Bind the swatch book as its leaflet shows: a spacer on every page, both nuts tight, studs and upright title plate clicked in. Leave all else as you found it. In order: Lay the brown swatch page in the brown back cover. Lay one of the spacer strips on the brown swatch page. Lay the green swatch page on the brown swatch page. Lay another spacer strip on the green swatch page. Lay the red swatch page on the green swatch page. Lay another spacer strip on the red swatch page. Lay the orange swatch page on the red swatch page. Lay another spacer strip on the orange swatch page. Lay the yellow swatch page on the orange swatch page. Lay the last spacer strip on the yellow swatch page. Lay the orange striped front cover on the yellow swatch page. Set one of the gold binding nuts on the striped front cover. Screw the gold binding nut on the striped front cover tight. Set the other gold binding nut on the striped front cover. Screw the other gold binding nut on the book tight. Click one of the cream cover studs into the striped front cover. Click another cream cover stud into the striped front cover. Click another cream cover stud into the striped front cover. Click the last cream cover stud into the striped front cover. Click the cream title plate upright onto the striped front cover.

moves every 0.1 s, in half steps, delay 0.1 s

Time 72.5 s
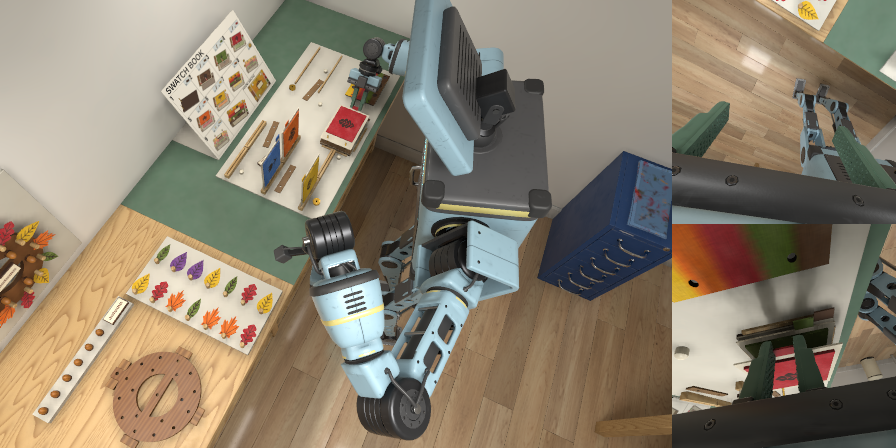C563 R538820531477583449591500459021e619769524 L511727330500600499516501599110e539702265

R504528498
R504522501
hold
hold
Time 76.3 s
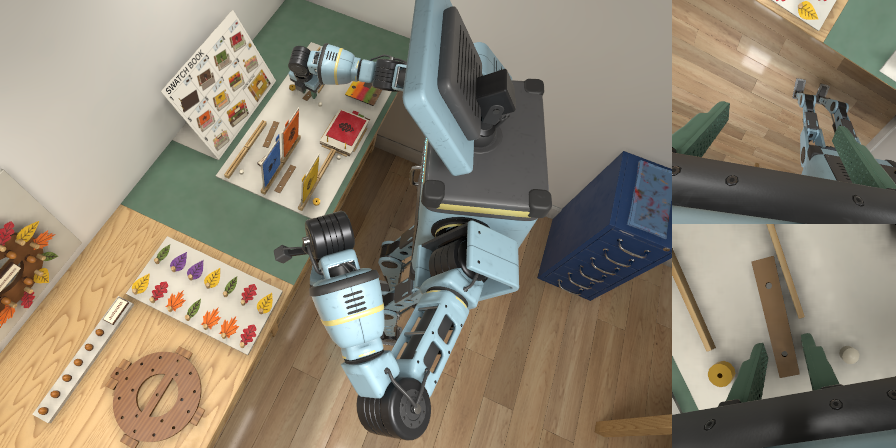C563 R495828553514597522585500448037e560763517 L511727330500600499516501599110e539702265

hold
hold
hold
R500500500500500500463
hold
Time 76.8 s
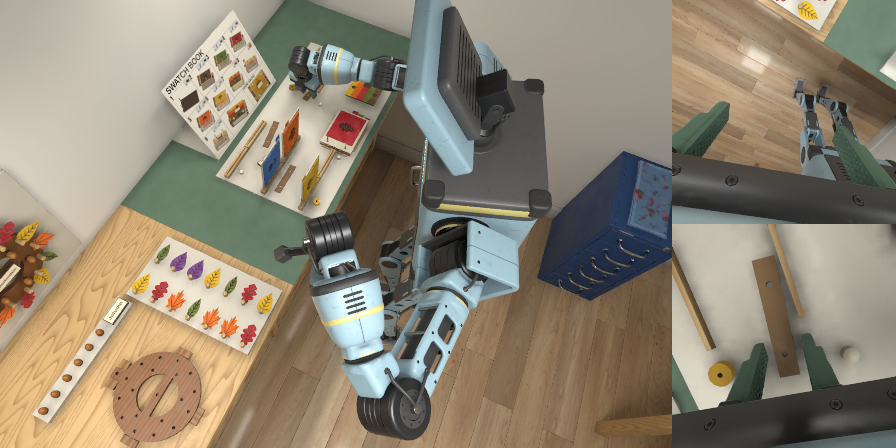C563 R495828553514597522585500448035e560763517 L511727330500600499516501599110e539702265

hold
hold
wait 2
R505474494500494500500
R511452486497486500500
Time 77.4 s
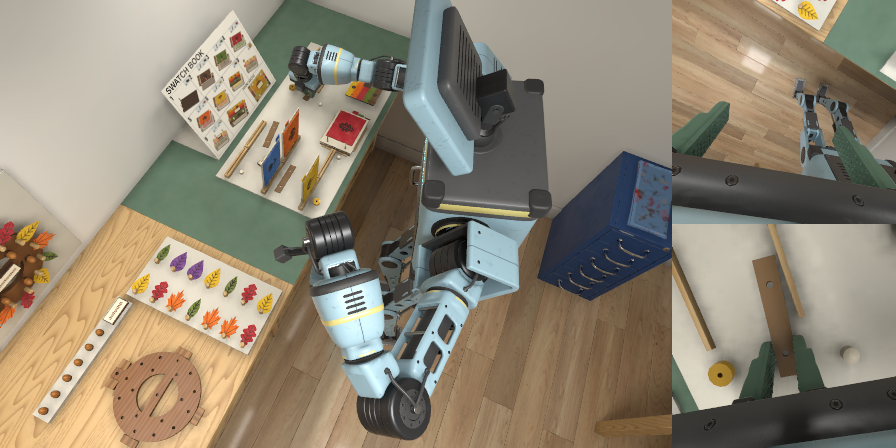C563 R495828553514597522585500448021e561763518 L511727330500600499516501599110e539702265

R525454466494468501500
R541468446493452500500
R552476431493440500500
R557478421490428500500
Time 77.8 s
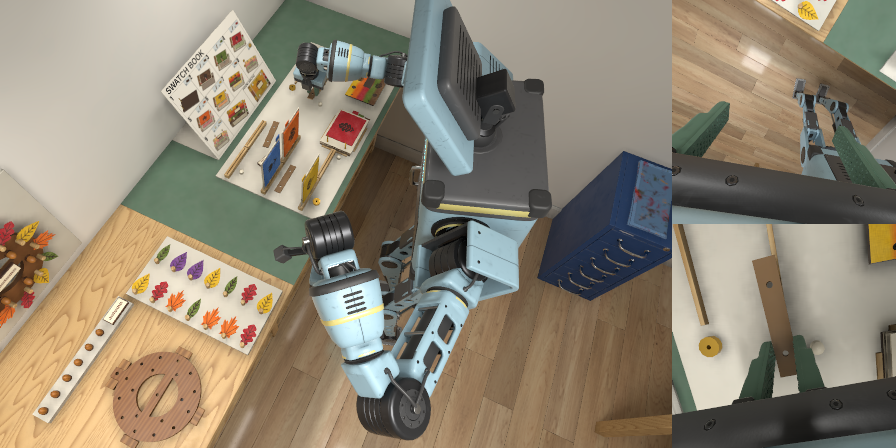C563 R500819547508597522595499468021e572764524 L511727330500600499516501599110e539702265

R566480409490420500500
R568480406494416501500
R571480403497414500500
R571478403500412503500
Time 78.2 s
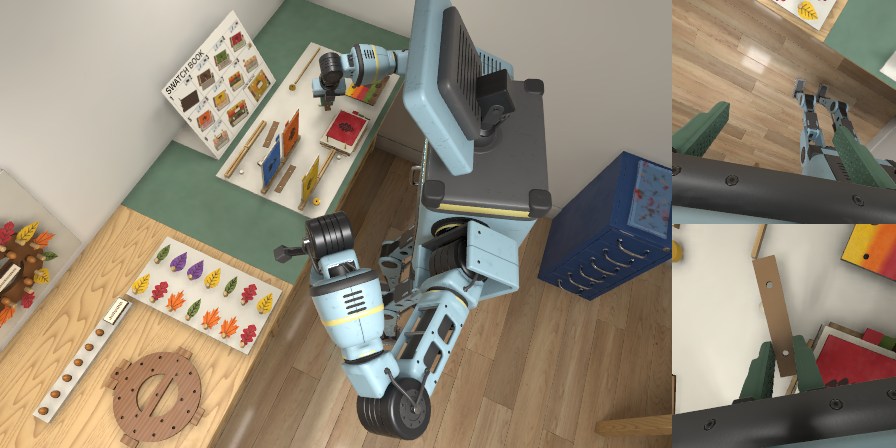C563 R513815529496598519597500523021e592760532 L511727330500600499516501599110e539702265

R568478403502414504500
R567478405504416505500
R560484417505426504500
R543500440503446502500
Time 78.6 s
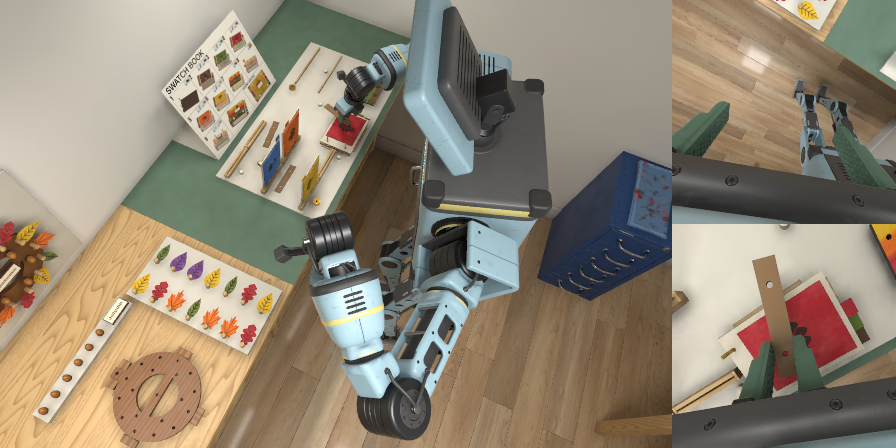C563 R528810508482597515565501576021e604746539 L511727330500600499516501599110e539702265

R525512464502468501500
R511512486500486500500
R502504497
hold
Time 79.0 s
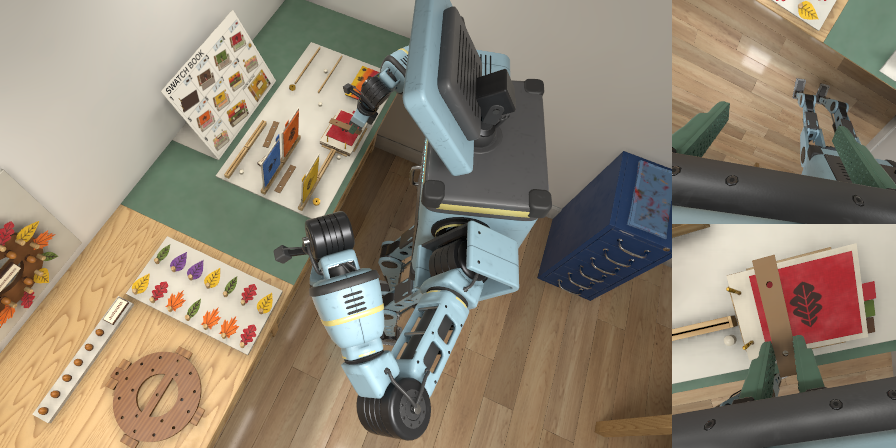C563 R534811499477597511541500591021e607742540 L511727330500600499516501599110e539702265

hold
R488504483500500503500
R477506468
R470508460500502503500
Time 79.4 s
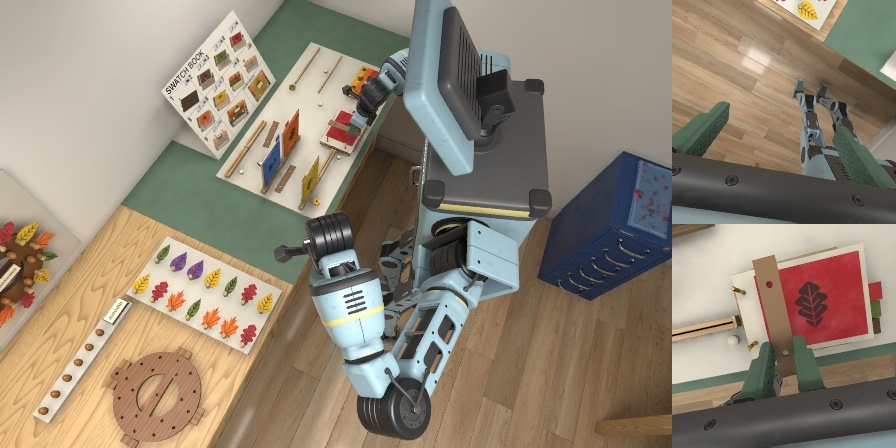C563 R533811497476597511541500591021e606744540 L511727330500600499516501599110e539702265

R469508461
R476512469
R487516480
R494516491
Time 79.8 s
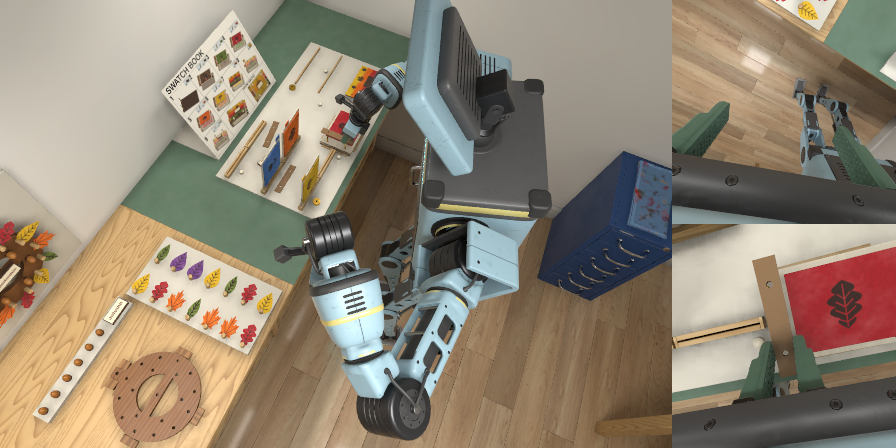C563 R527813490475596511542500591021e601758534 L511727330500600499516501599110e539702265

R500514497
R500514500
R500518500
R500518500
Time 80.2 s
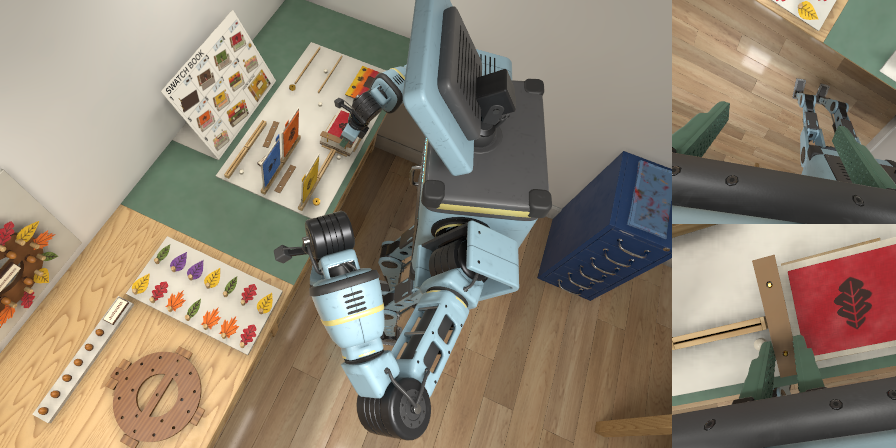C563 R527817489475596511542500591021e600760532 L511727330500600499516501599110e539702265

R500516500
R498510499
hold
R501504498
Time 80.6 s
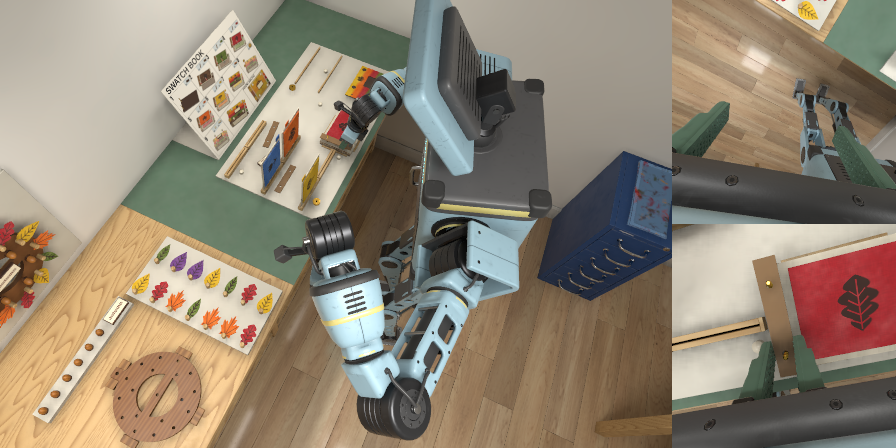C563 R527819489475596511542500591021e601762532 L511727330500600499516501599110e539702265

R503504500
R504504501
R503504502
R502504504e504506495
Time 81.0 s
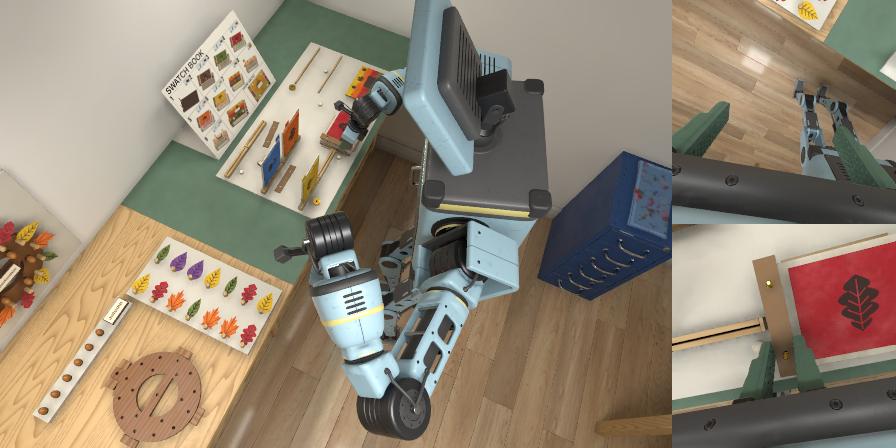C563 R527819489475596511542501591021e601761532 L511727330500600499516501599110e539702265

R499506504e502510494
R499508502e501508496
R502512501e500504497
hold
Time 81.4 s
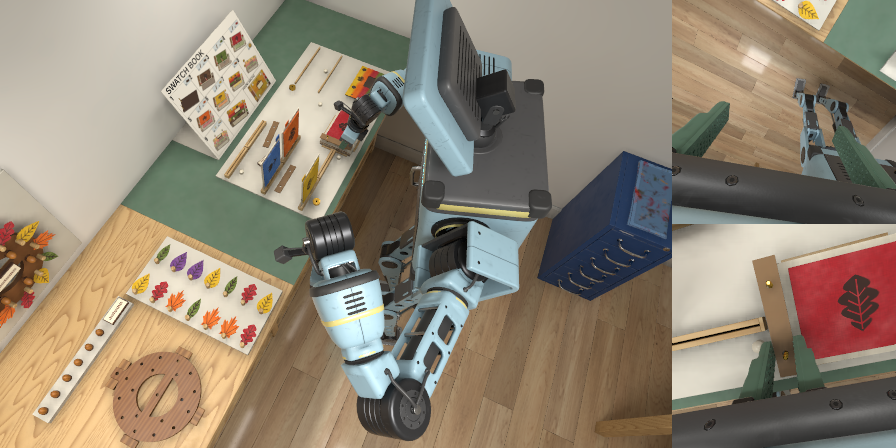C563 R527819489475596511542500591021e601763531 L511727330500600499516501599110e539702265

R502512501500502500500
hold
hold
R500506500500500500500
R499500502
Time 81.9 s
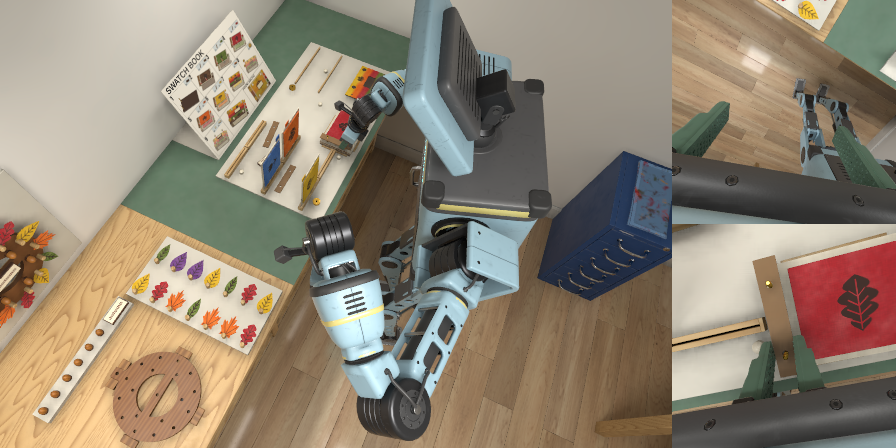C563 R527819489474596511542500591021e601762531 L511727330500600499516501599110e539702266

R499502502
R499504502
R497504498
hold
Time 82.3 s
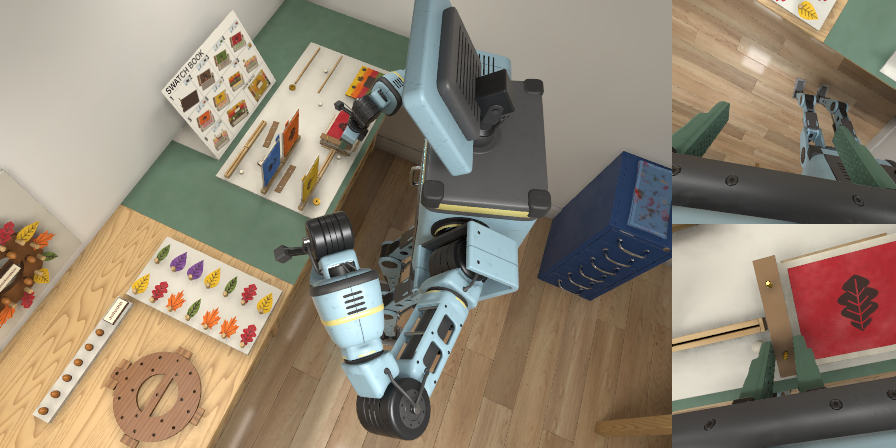C563 R527819489475596511542501591021e601762531 L511727330500600499516501599110e539702265

R500504497
R502506497
R503506502
R502506504500500500500
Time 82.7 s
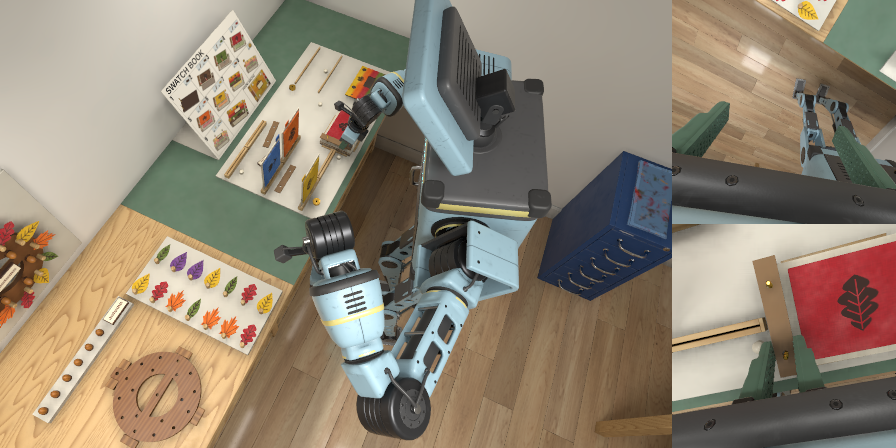C563 R527819489474596512542500591021e601763531 L511727330500600499516501599110e539702265

R499506504
R496508505
R498510503
R499514502
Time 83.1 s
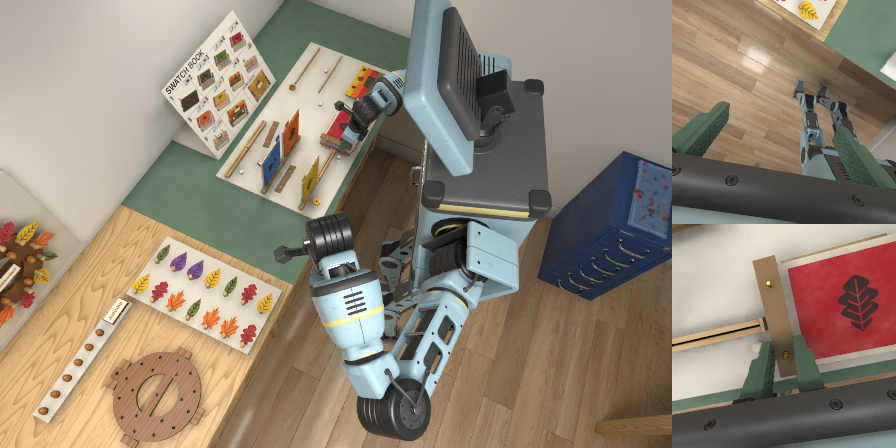C563 R527819489474596512542500591021e601762531 L511727330500600499516501599110e539702265

hold
hold
R499506502500500500500
R499502502500500503500
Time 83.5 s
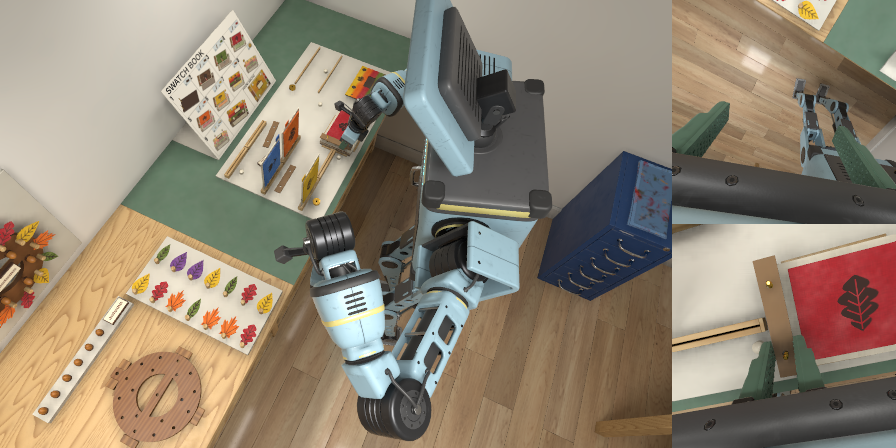C563 R527819489474596512542500591021e601763531 L511727330500600499516501599110e539702265

hold
R497504500
R496504499
R495506496
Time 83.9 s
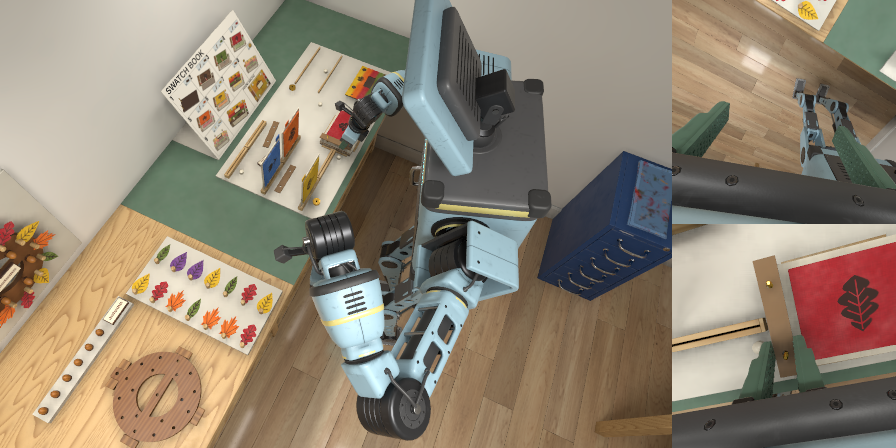C563 R527819489473595512542500591021e602762531 L511727330500600499516501599110e539702265

R498506496
R502506497
R504506501
R504506505
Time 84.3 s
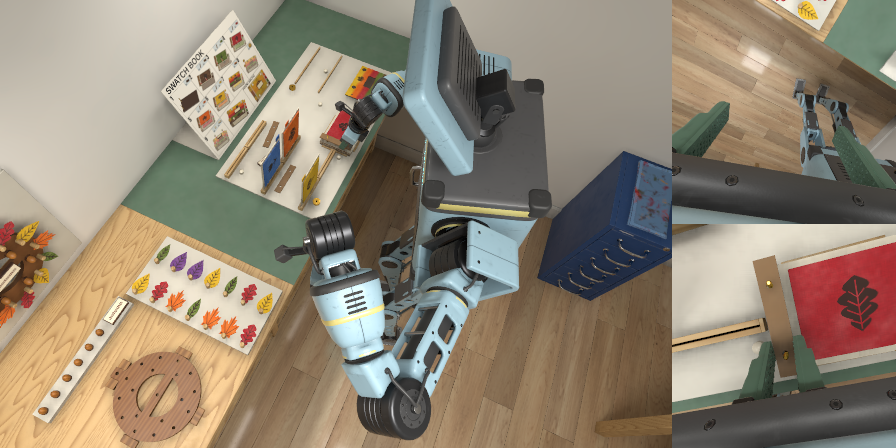C563 R527819489473595513542500591021e601763531 L511727330500600499516501599110e539702265

R498506506
R494508505
R495510504
R497514500
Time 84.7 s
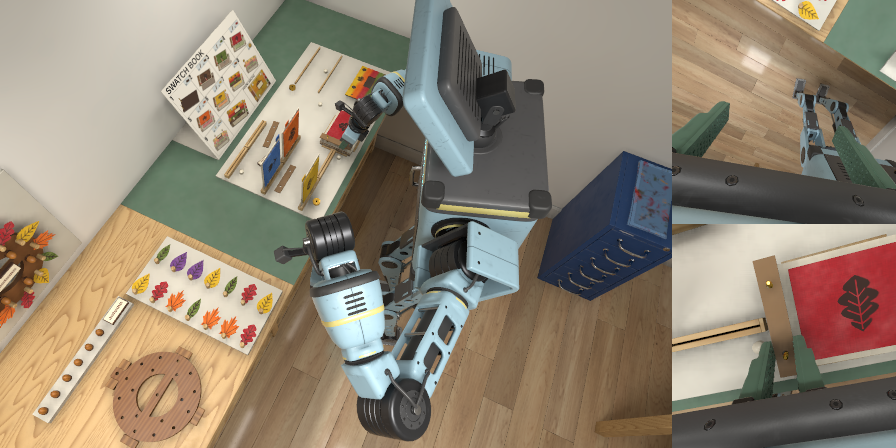C563 R527819489473596512542501591021e602762531 L511727329500600499516501599110e539702265

hold
R499514502
hold
hold
R500508500500500500500
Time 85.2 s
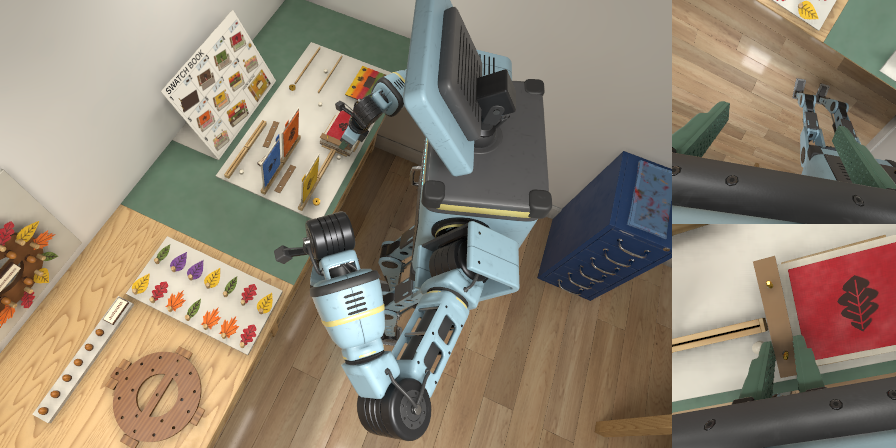C563 R527819489473595512542500591021e602762531 L511727330500600499516501599110e539702265

R501502498502500501500
hold
R501504498
hold
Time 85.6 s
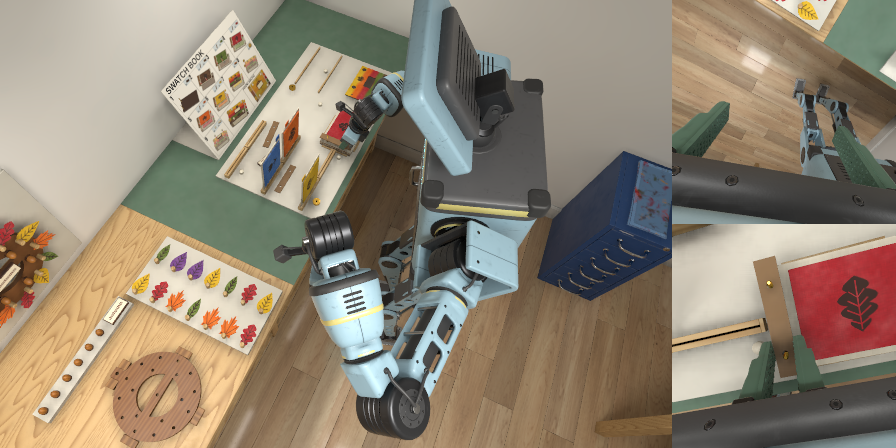C563 R527819489472595513542500591021e602762531 L511727330500600499516501599110e539702265

R500506497
R502506497
R504506498
R504506501
